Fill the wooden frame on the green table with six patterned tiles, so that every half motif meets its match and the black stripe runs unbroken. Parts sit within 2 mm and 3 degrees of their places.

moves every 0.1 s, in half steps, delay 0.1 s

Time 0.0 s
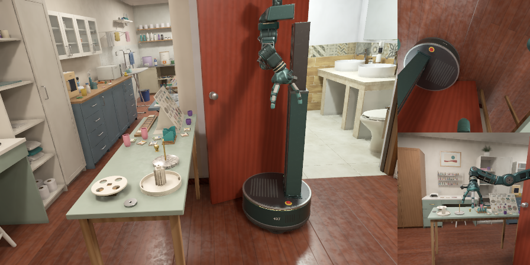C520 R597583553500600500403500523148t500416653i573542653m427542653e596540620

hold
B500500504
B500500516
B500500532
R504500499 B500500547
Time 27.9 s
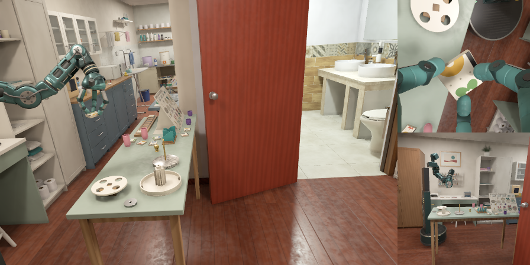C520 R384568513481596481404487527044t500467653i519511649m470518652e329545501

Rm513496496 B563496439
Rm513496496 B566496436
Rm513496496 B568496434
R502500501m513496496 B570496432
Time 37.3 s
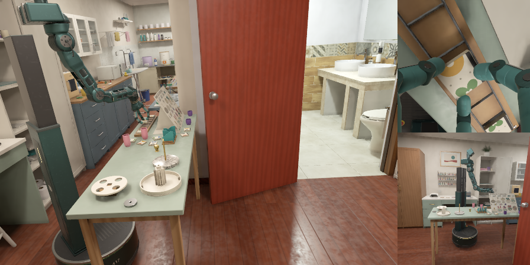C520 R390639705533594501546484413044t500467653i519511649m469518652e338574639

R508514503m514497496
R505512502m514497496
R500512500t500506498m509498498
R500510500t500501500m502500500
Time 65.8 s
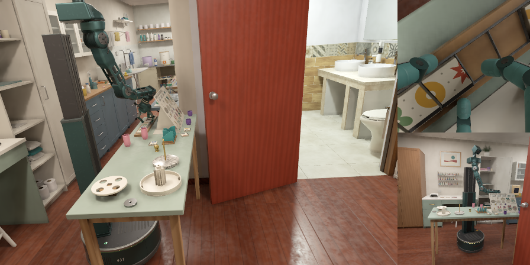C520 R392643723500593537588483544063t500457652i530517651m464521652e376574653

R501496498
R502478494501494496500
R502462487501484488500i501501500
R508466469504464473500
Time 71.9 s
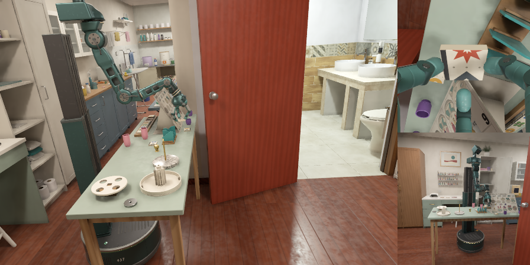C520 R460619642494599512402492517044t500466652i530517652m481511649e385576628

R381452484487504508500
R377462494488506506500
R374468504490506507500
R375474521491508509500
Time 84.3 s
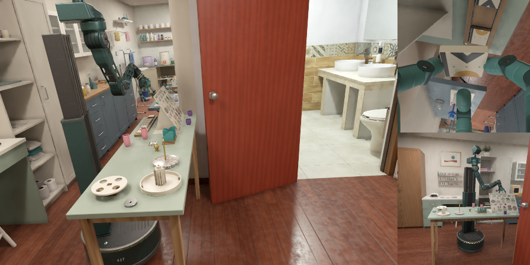C520 R397603740510592539409493540044t500466652i530517652m481511649e366571663

R484626530508508516500i490493497
R487622525510508514500i490492496
R492604519509508511500i490492496
R496582512506506509500i490492497
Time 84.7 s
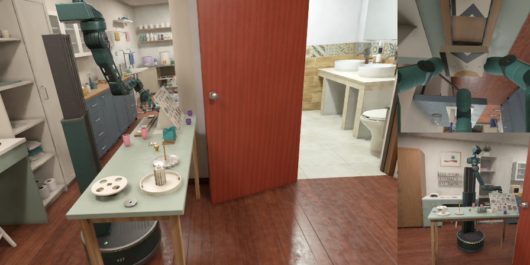C520 R393630746504590544413482545044t500466652i530517652m481511649e366570664

R500550507i490493497
R500524503i490493497
R501510498502500501500i490492497
R501502498i490492497
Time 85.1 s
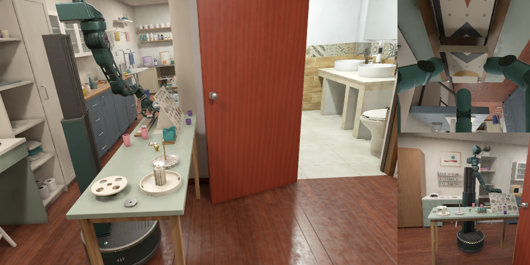C520 R392640748502589545414478547044t500466652i530517652m481511649e366569666

Ri490492497
Ri490492497
Ri490492496
R500502500498500499500i490492496
R500506500i490492496
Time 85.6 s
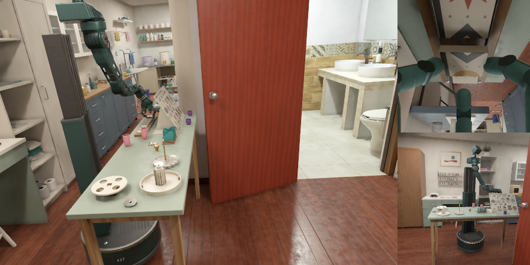C520 R392640748502589546414478547044t500466652i530517652m481511649e367569666

R500508500i490492497
R500510500t500507498i493494498
R500510500t500502499i498498499
R502508501t500499500i501500500
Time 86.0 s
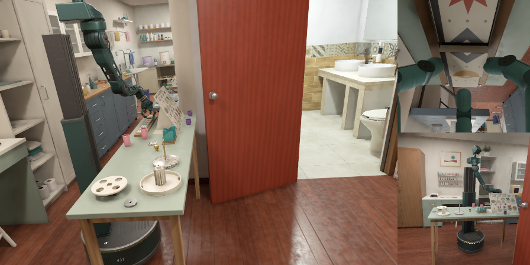C520 R392642748502589545414479547044t500466652i530517652m481511649e367569667

Rt500499500m499501500
Rt500498500i501501500m498501500
Rt500497500i502501500m497502500
Rt500494500i505503500m492505501
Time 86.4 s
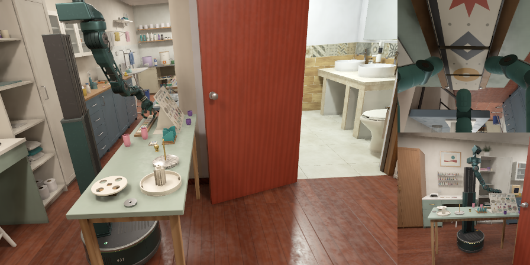C520 R393643748502589545414479547047t500464652i531518652m480512649e367568668

Ri506503500m487507503
Ri504502500m488507503
Rm491505502
Rm495503501
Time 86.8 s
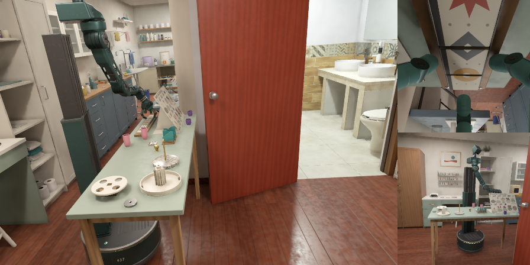C520 R393643748502589545414479547063t500458652i536521652m469518651e367568667

R498496499m497502501
R498476499497500500500
R498450496490500500500t500497500i502501500m497502500
R493424483473498500500t500492500i507504500m492504500
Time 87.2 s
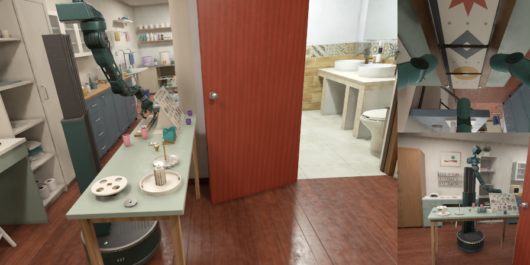C520 R392641748502590544414479547067t500458652i536521652m464521653e367569667

R488410469462498502500t500487500i512507500m488507500
R485414465482500502500t500486500i512507500m488507500
R488428469513500499500
R490450473527500500500
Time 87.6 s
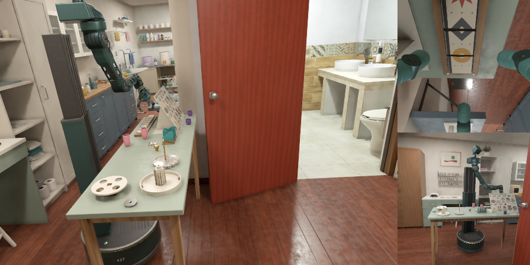C520 R390623742501596529414487550090t500446653i546527653m454527653e366568669

R494466481527502500500i502501500m498501500
R497484490517502500500
hold
hold
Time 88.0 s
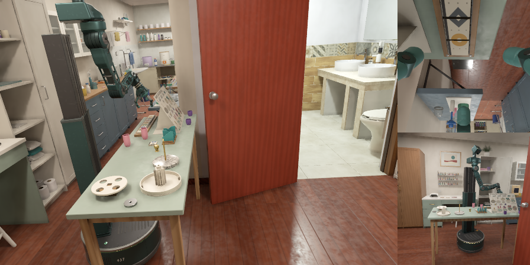C520 R389615738502589545415479547099t500442652i550529653m450529653e364574657

R500502503
hold
hold
hold
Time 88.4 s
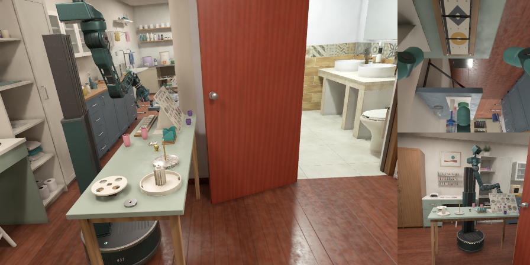C520 R389615739502589545415478547099t500442652i550529653m450529653e364574657

hold
hold
hold
hold
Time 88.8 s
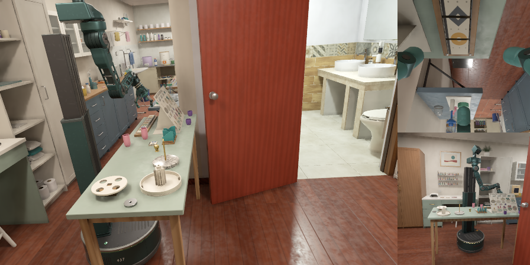C520 R389615738502589545415478547099t500442652i550529653m450529653e364574657

hold
hold
hold
hold
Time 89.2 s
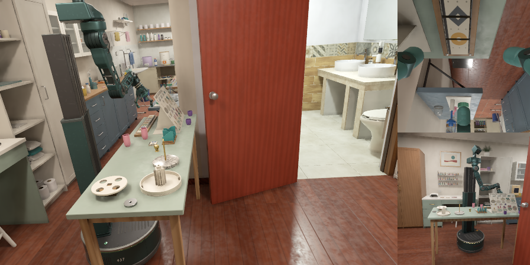C520 R389615738502589545415478547099t500442652i550529653m450529653e364574657

hold
hold
hold
hold
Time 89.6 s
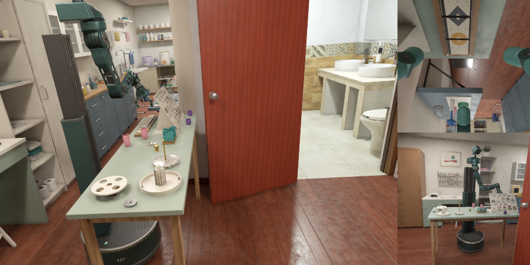C520 R389615739502589545415478547099t500442652i550529653m450529653e364574657

done
